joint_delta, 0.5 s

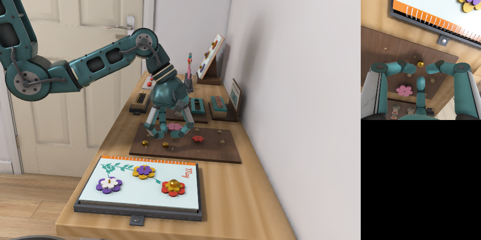R joints -8 8 109 -18 -81 -155, 473 19 41, 0 0 -100, -94 34 0, 24, tips 0 -20 136, 17 10 136, -17 10 137. Torso joints 684. Camera 407 -625 371, 14 91 -40, 99 -12 9

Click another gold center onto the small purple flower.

R500495481500523507500t500500500i500500500m500500500
